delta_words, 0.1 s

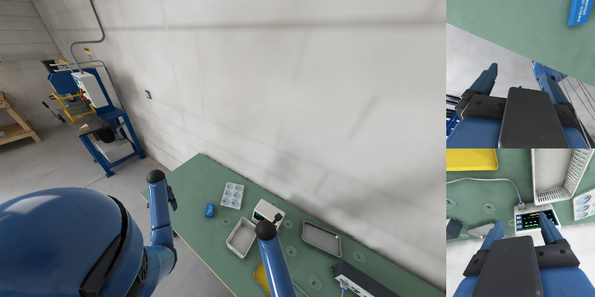R 213 794 314, 24 92 30, -78 0 62, 75. L -307 752 455, 0 100 0, 90 0 -43, 94. Base. Camera 1784, 0 62 79, 100 0 0

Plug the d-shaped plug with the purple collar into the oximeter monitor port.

done
